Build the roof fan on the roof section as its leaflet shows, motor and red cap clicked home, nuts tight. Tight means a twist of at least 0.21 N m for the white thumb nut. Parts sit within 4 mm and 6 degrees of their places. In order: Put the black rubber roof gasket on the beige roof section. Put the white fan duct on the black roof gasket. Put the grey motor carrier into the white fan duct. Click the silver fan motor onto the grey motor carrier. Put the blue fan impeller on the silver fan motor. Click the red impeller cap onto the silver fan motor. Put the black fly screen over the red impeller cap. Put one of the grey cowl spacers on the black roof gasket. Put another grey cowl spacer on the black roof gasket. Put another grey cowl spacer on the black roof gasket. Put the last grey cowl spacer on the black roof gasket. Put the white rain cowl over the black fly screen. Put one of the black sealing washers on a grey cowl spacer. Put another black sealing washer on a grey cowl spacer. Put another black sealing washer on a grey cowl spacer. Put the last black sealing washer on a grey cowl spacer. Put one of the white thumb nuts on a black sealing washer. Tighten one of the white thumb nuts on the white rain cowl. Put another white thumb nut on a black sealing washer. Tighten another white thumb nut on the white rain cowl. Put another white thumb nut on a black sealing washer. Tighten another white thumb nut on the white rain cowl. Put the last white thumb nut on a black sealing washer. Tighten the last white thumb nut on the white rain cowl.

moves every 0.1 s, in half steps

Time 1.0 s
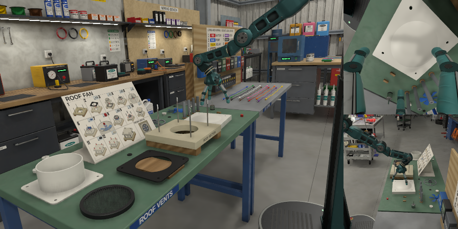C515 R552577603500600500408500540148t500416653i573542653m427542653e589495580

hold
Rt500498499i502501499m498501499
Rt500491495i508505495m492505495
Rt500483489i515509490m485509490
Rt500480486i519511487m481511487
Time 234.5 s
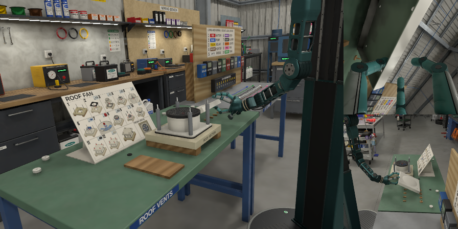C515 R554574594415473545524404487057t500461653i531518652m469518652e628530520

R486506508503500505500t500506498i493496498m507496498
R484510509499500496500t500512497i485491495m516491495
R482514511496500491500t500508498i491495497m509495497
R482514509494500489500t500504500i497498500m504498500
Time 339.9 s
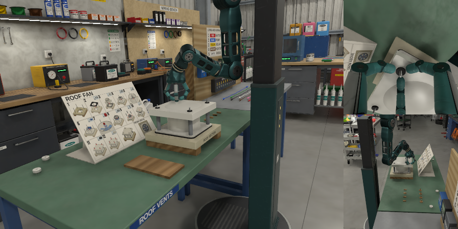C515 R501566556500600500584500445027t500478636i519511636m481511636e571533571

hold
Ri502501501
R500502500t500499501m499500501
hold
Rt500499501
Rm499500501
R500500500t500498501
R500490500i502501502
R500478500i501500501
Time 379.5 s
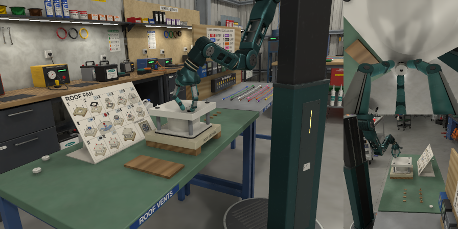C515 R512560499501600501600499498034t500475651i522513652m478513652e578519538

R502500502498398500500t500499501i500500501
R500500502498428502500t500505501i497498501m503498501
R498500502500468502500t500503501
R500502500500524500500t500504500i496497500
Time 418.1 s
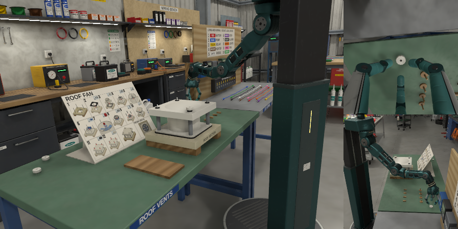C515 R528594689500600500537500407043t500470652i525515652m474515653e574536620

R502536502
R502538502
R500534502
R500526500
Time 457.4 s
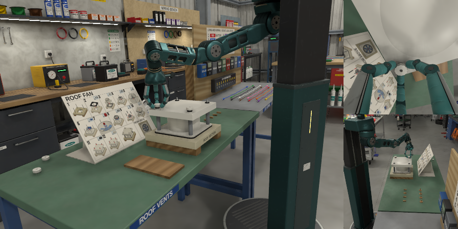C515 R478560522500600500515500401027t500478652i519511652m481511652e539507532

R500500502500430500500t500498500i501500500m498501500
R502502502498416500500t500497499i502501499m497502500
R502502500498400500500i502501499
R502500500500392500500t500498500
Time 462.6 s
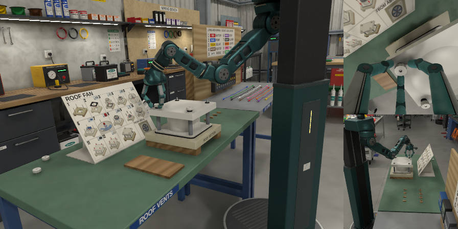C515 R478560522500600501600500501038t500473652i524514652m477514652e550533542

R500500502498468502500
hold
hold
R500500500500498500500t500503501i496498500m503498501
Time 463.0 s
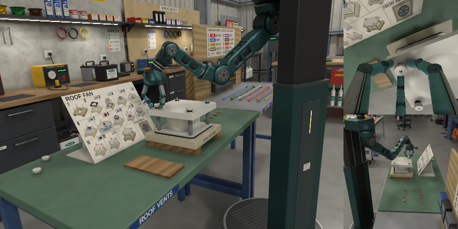C515 R478561522500600500600500509038t500473652i524514653m477514652e550534544

R500500500500502498500t500508501i495497500m508496501
R502500500500542498500t500507500m506497500
R502500500500586500500t500506500i495497500m506497500
R500500498500606500500t500502499i497498500m503498499
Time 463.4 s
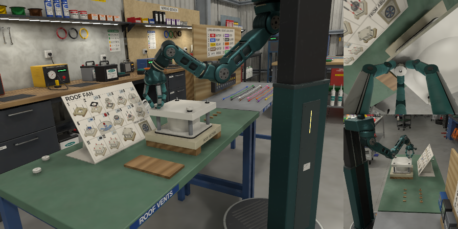C515 R478561522500600499595499467027t500479653i518511653m480511654e550532541

R500500500502608500500t500512495i488493494m515491493
R500500500502608500500t500521490i478487486m525486485
R498500500502606500500t500523488i475486483m528483481
R498498500500596500500t500521489i477487485m526485483
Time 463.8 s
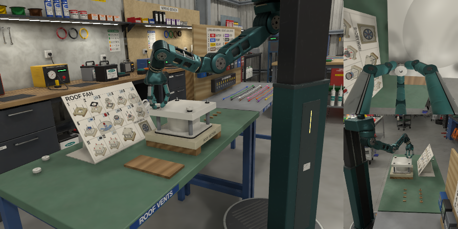C515 R478561522500600500550500413023t500481652i517510652m482510653e545520534

R498498500500582500500t500520490i478487486m525485484
R498498500500570500500t500514493i484491491m518489490
R498498502500546500500t500504498i495497498m506497498
R498498502500514500500t500499500i501500500m499500500
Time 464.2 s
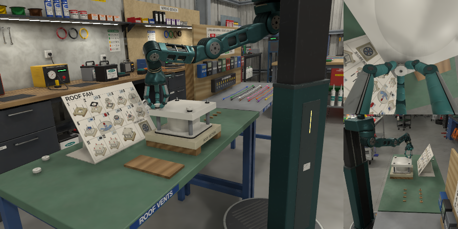C515 R478561522500600500501500400025t500480653i518510652m482511653e538504532

R498498502498474500500t500499500m499501500
R498500502498444500500t500498500i501501500m499501500
R500500502500430500500t500498500i501501500m498501500
R502500500500414500500t500494500i504502500m495503500
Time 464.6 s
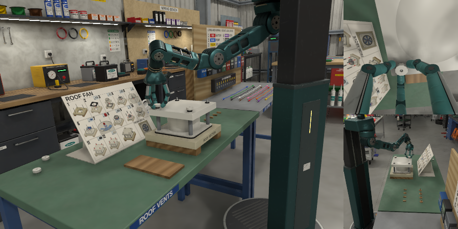C515 R478561522500600500534500406029t500478653i520512653m480512653e542515533

R502500500500400500500i504503499
R502502500500392500500i503502500
R500500500500390500500
R500500502498392502500m500500499
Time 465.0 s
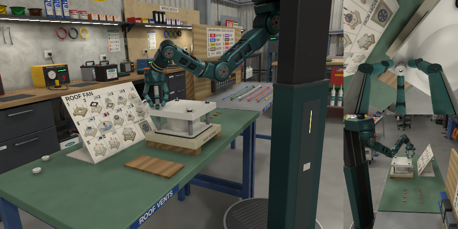C515 R478560522501600500595499468039t500472653i524514653m476514653e549530539

R500500502498396502500t500503500i498499500m503498499
R500500502500428500500t500506500i495497500m505497500
R500500502500474500500m507496500
R502500500500534500500t500506500i495497500m504498500
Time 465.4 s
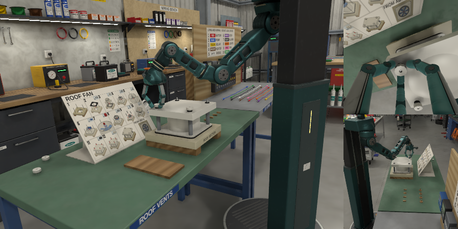C515 R478561522500600500600500506029t500478653i520511653m480512653e550534544

R502502500500584500500t500505500i495497500m501500500
R500500498500606500500t500505498i495497498m507496497
R500500500500608500500t500515492i482490490m520489489
R500502500500610500500t500524486i472484480m530482480
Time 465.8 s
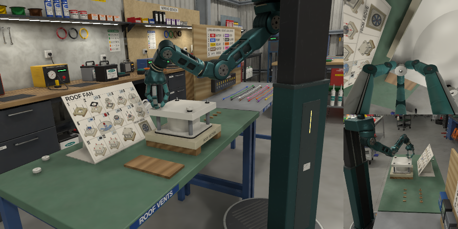C515 R478561522500600499575499434024t500480652i517510652m481511652e548528538

R500500500502608500500m530483480
R500498500502596500500t500524486i471483478m531482478
R498498500500584500500t500525485i469482477m532481476
R498498500500572500500t500520490i475486484m526485484
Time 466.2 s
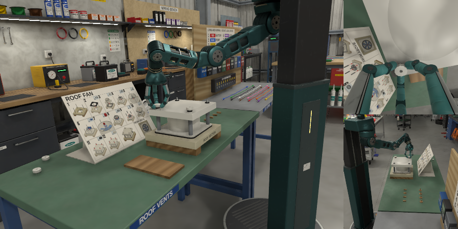C515 R478561522500600500522500402023t500481652i517510651m482510652e541513533

R498498502500548500500t500507497i491495496m509495496
Rt500499500i501500500m499500500
R498498500498478500500t500498500m499501500
R498498500500446500500t500498500i501501500m499501500
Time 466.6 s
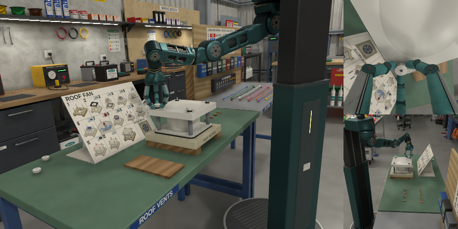C515 R478561522500600499514499401027t500478652i519511652m481511652e539507533

R500500502500432500500t500498500m498501500
R502500500500418500500t500496500i503502500m496502500
R502502500500400500500t500496500i504502499
R502502500500392500500i504502500
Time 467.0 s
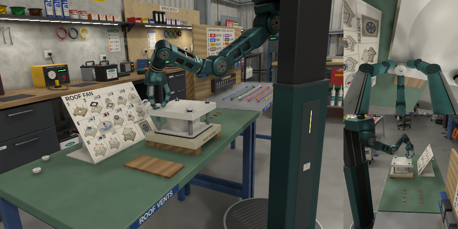C515 R478561522501600500572499431035t500474652i522513652m478513652e546524535

R500500502500390500500t500498500i502501500
R500500502500390500500
R502500502500394500500t500501500i499500500m501500500
R500500502498426502500t500507500i494497500m504498500
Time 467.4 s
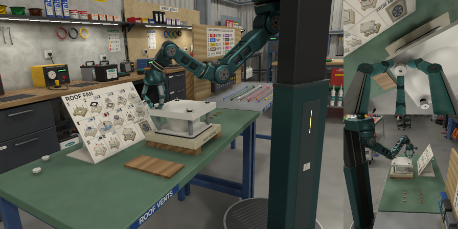C515 R478561522500600501600500503036t500474652i523513652m477513652e550533542

R500500502498468502500t500509500i492495500
R502500500500526500500t500504500i496498500m504498500
R502502500500580498500t500499500i496498500m500500501
R502502498500604498500t500508497i491495496m510494496
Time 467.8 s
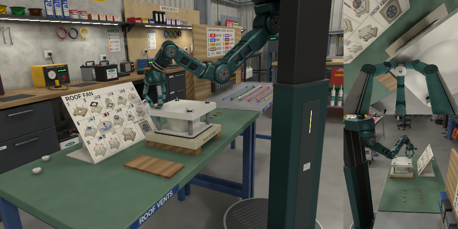C515 R478561522501600500596499472028t500478653i518510653m479512653e550533541

R500500500500610500500t500519491i480488488m521488488
R498498500502610500500t500527485i469482477m532482477
R498498500502608500500t500527484i468482475m533481476
R498496500502598500500m532482477
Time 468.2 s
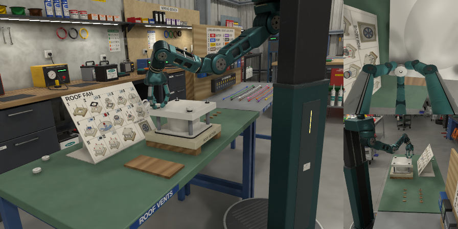C515 R478561522500600499545499411022t500481651i516509651m482510651e545521535

R498496500500586500500
R498496500500574500500t500521489i474485482m526485483
R498496502500550500500t500508496i489494494m511494495
R498496502500522500500t500499500i500500501m499500500
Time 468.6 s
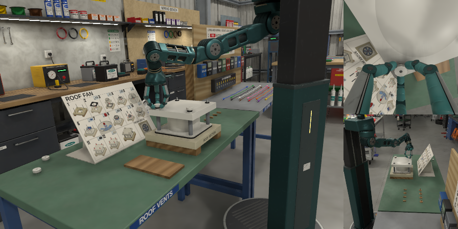C515 R479561522500600500503500400023t500481651i517510652m482510651e539505532

R498496500500484500500t500499500i501500500
R498498502500450500500t500499500i501501500m499501500
R500498502500432500500t500499500i501500499m498501500
R500500500500418500500t500497500i502501499m497502500
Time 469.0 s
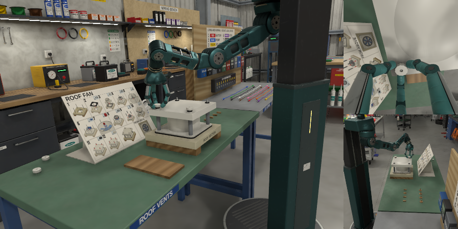C515 R478561522500600500539500408029t500478652i520511652m479512652e542515533

R500502500500402500500m497502500
R502502500500394500500m499501500
R502500502500390500500
R502500502500390500500t500499500i502501500
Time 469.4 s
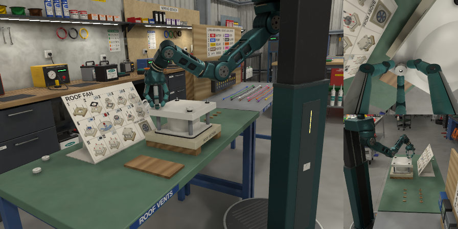C515 R478561522501600500594500465033t500476652i521512652m478513652e549530539

R500500502498392500500t500500501i500500501
R500500502498422500500t500504501i497498501m503498501
R500500502500464502500t500504500
R500500500500520500500t500506500i496497500m504498500
